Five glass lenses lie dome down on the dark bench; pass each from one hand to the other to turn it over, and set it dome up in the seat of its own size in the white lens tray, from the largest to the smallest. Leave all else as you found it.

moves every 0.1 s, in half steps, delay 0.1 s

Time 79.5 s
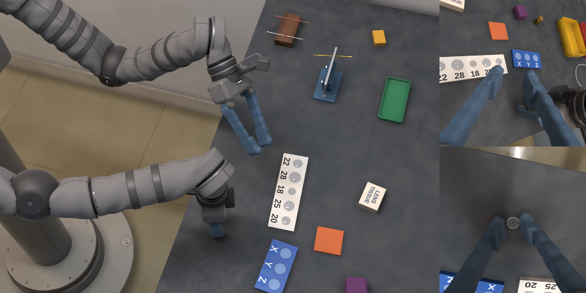C559 R479840397500600500496500600021e397769385 L505797423539564434445459427028e419808489

R500508500
R500504500
hold
hold
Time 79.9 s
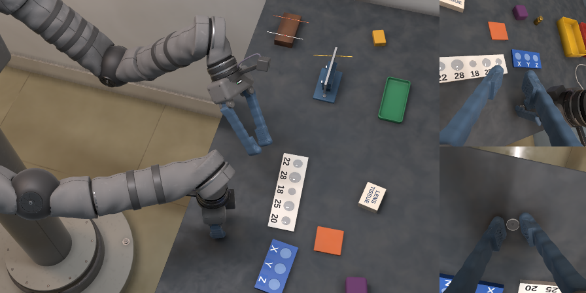C559 R480842397500600500496500600021e397769385 L505797423539564434445459427028e419808489

R500502500500500500491
hold
hold
hold
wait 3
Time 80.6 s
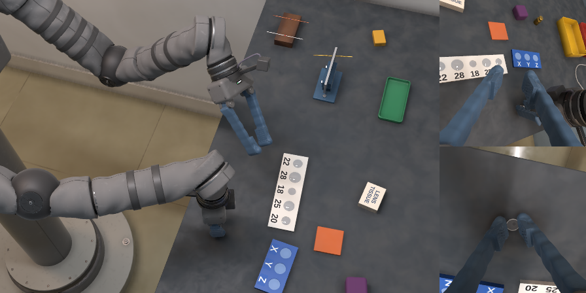C559 R480842397500600500496500600015e397769385 L505797423539564434445459427028e419808489

hold
R501494502506494488500 L500500500496500502500
R503484501513488476500e459560413 L498500501494500505500
R502472499520484466500 L496500502487500510500
R502456499522482463500 L496498502481500516500
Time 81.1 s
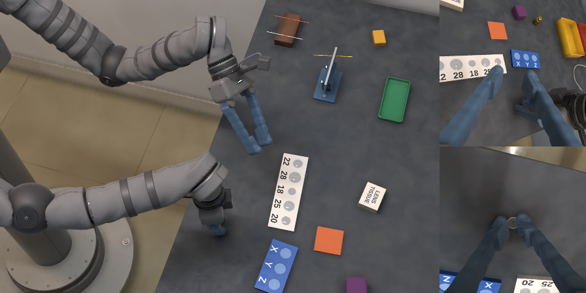C559 R480840397508600504492497600012e395774380 L505797423538563433446456428028e419808489

R502450504520482464500 L495500504477500517500
R501462502515486475500 L496500502482500513500
hold
R501496502
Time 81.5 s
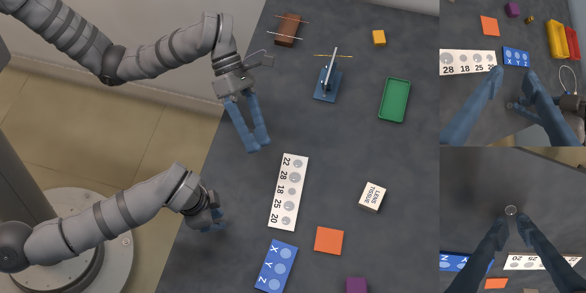C559 R480833397525596515482489598012e385783364 L504797423533559426450444434028e419809490

L500500500
hold
R500500500498494501500 L501500497494500505500
R500498500493480503500 L504498494482500513500
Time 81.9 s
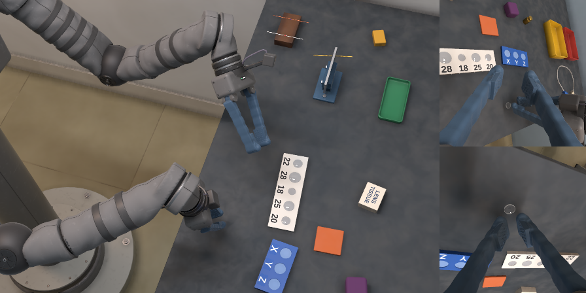C559 R480833397525595516481489598012e385784364 L504797423533558425451443434028e419809491

R501498502486466509500 L507498488470500521500
R502496504484458512500 L511496481464500526500
R505494506484456512500 L516496477460500528500e501494479
R504494505484456512500 L517496474461500530500
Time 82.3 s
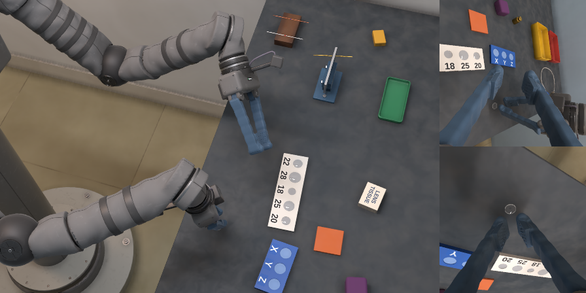C559 R481833398518597513463494593012e388780367 L506797421526549417458428445028e419809490

R504494505483456510500 L516496477461498530500
R504496503483456510500 L512494483460498528500
R501498502486462509500 L507496488466498523500
L504498494478500515500
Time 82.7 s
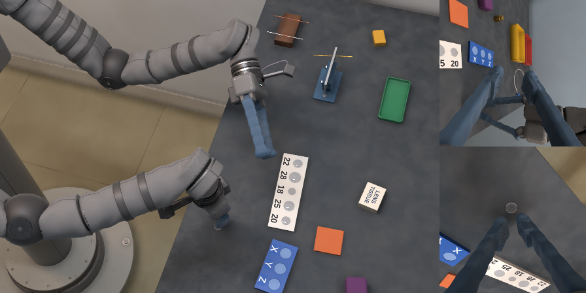C559 R481832398509599508441499581012e394773374 L508796417519532407473411463028e419808487

hold
R499498498498498501500
hold
hold
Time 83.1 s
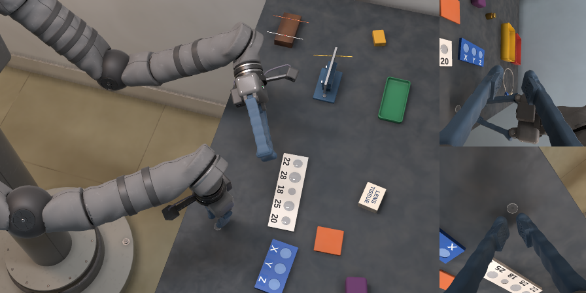C559 R481832398507600506435500576012e395770377 L508796417518527405477408469028e419808486

R508518507
R516536515
R518548518
R513546514
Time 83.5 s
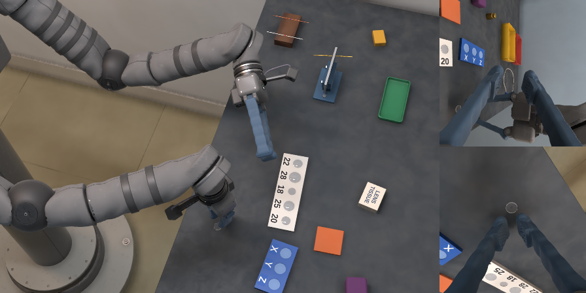C559 R483835400506600506435499576012e396770379 L508796417518527405477408469028e419808486

R507536506
R504526503499498498500
R502516499
R499510498
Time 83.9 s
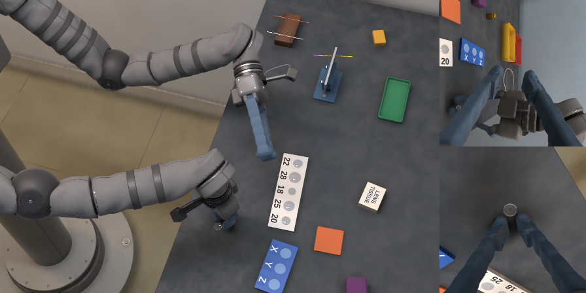C559 R484841401506600506435500576012e397768385 L508796417518527405477408469028e419808486

R496504497
R493502494498500501500
R490502494
R489502492
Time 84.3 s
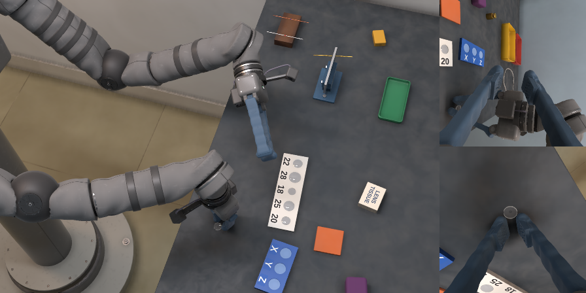C559 R483842401507600505435500576012e397770384 L508796417518527405477408469028e419808486

R492502493499500503500
R495500494
R498496496
R499490498498498501516
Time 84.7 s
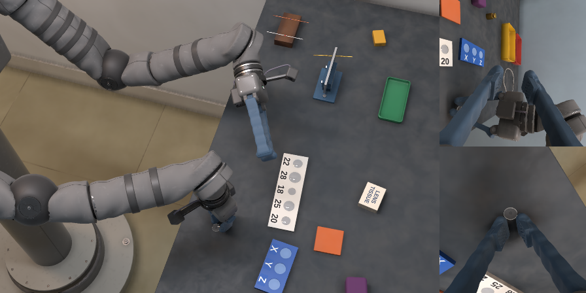C559 R482842400505600505435500576012e396771383 L508796417518527405477408469028e419808486

R500482500498486501500
R500476500498472501500
R497474499496460502500
R496474497496456502500
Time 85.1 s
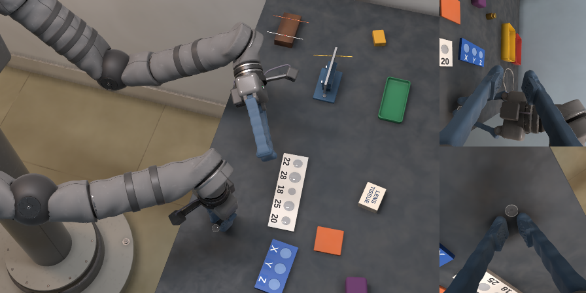C559 R482839399505600504428500569023e397770382 L508796417518527405477408469028e419808486

R493474494495456503500
R489476492495456503500
R488476488495456504500
R486480489497454504500
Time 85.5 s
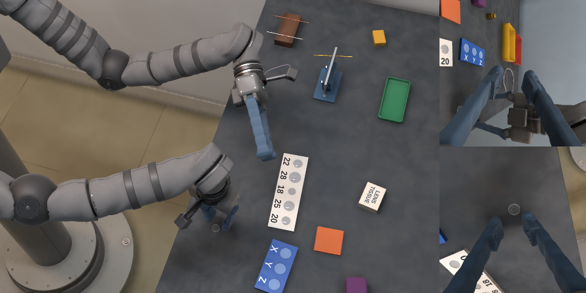C559 R481835398503600502412501548028e397768382 L508796417518527405477408469028e419808486

R489484490497456504500
R489490492496458502500
R494496496496470502500
hold
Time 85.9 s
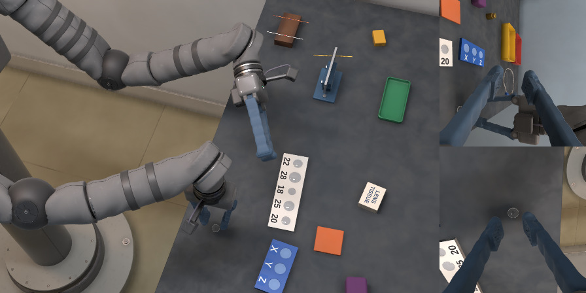C559 R479832397501600501403500525028e397768380 L508796417518527405477408469028e419808486

hold
hold
hold
R499516498500500500493
R499534498
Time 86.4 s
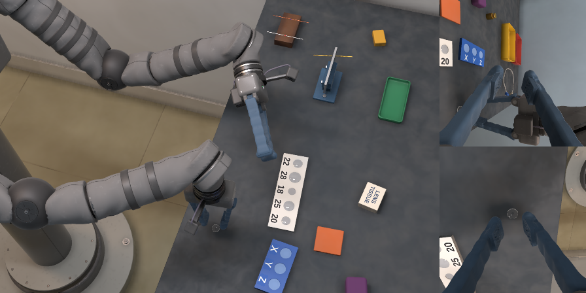C559 R479832397500600500402500520028e397768380 L508796417518527405477408469028e419808486

R499546498
R500546500
R502536499
R502526499
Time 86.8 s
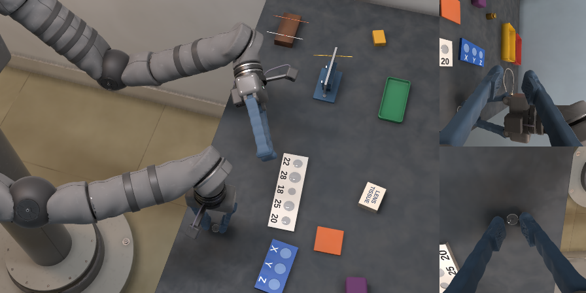C559 R479838396500600500402500520021e396770381 L508796417518527405477408469028e419808486

R502516499
hold
hold
hold
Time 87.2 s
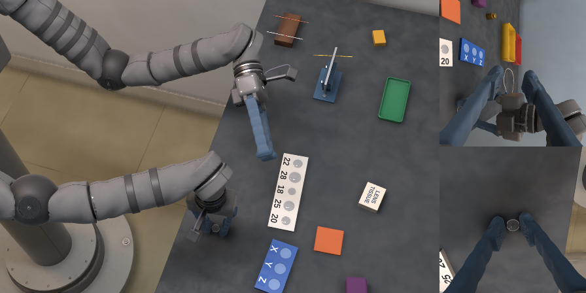C559 R479842396500600500402500520021e396770383 L508796417518527405477408469028e419808486

R500502500500500500491
hold
hold
hold
hold
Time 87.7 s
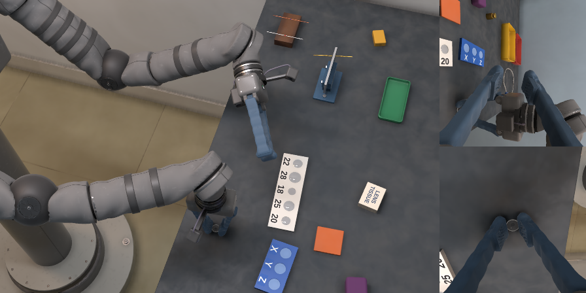C559 R479842396500600500402500520015e396770383 L508796417518527405477408469028e419808486

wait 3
R501490502514504493500 L500500500498500501500
R501478502530506488500e471534425 L499500503496500502500
R503460501542510482500 L495500504494500505500
R504446503546510480500 L494500505492500506500
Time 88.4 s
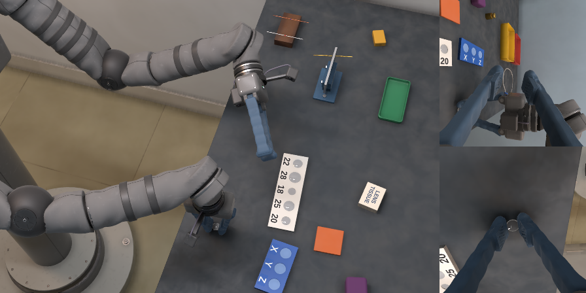C559 R479840397504599509403502522015e395773378 L508796417518526405477407470028e419808486

R507436506546510480500 L491498509490500507500
R509434505546510480500 L490498511488500508500
R512436506546510480500 L487498515489500510500
R515436508546510480500 L485500516489500510500e485512501
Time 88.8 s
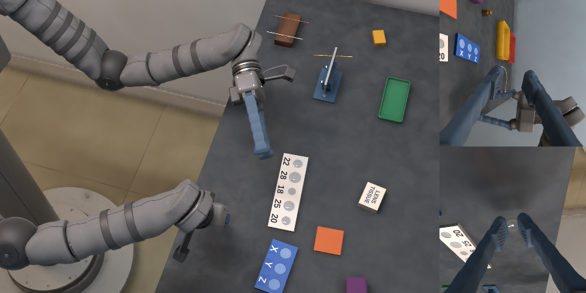C559 R480830397517593534405507530015e388779364 L507796418517521404481405476028e418809487

R516438510546510480500 L482498518488500508500
R519436513546510480500 L480498518488500508500
R520438515546510480500 L478498519488500508500
R523438516546510480500 L475500518488500508500
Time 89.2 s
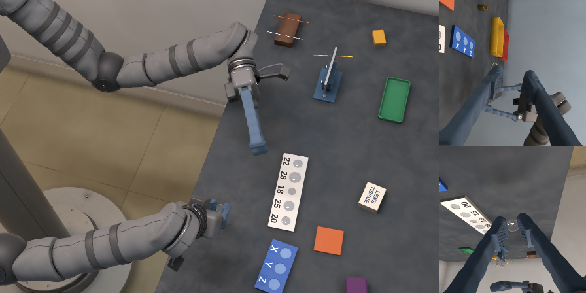C559 R483819399530578555408509537015e382784359 L504795421516516403486403482028e415811488

R523442516546510480500 L475498512488500508500
R526442517546512480500 L474500506489500510500
R527444520546512480500 L480498494488500508500
R530444521546512480500 L486500484488500508500
